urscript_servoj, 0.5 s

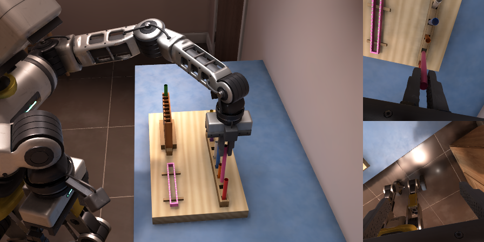R joints -16 135 37 101 -46 93 -146, 373 -279 1200, 0 0 -100, 0 -100 0, 110. L joints 104 18 -109 57 -71 86 -34, 577 147 1020, 0 0 -100, 94 34 0, 11. Torso joints 423. Base. Camera 646 -572 1754, -19 72 -66, 97 26 0
servoj([-0.2831, 2.3503, 0.6413, 1.7700, -0.7966, 1.6184, -2.5550]) # right
rq_move(0) # right
servoj([1.8207, 0.3222, -1.8958, 0.9905, -1.2382, 1.4999, -0.6014]) # left
rq_move(229) # left
set_torso([0.423])
set_base([0.000, 0.000, 0.0000])

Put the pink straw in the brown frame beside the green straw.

servoj([2.0293, 0.6159, -1.8961, 1.3967, -1.1979, 1.5888, -0.4961]) # left
rq_move(230) # left
set_base([0.000, 0.000, 0.0004])
